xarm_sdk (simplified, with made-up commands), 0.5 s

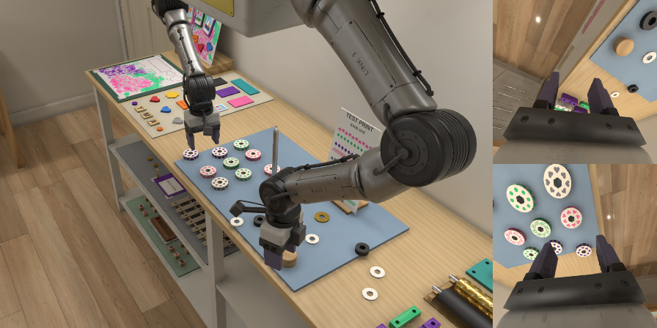R 7 -213 928, 0 0 -100, 99 -15 0, 66. L 118 320 967, 0 0 -100, -92 -40 0, 50. Camera 592 902 1737, -45 -68 -58, -83 55 0
right.set_servo_cartesian([6.7, -213.3, 928.0, 179.8, 0.1, 81.2])
right.set_gripper_position(597)
left.set_servo_cartesian([117.5, 319.6, 966.8, -179.8, 0.1, -66.4])
left.set_gripper_position(453)

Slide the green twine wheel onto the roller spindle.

right.set_servo_cartesian([-78.3, -198.6, 883.9, 179.9, 0.0, 96.0])
left.set_servo_cartesian([15.2, 372.0, 917.8, -179.8, -0.1, -81.9])
